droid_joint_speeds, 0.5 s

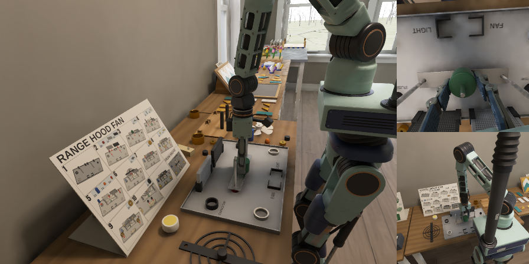R joints -42 43 -15 132 58 12 -39, 326 160 56, -1 0 -100, -22 98 0, 54. Torso joints 441. Base. Camera 176 883 535, 35 -83 -44, -93 -37 -5

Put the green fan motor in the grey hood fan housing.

[0.01, 0.01, 0.01, -0.01, 0.00, -0.01, -0.01, 0.53, 0.000, 0.000, 0.000, 0.000]
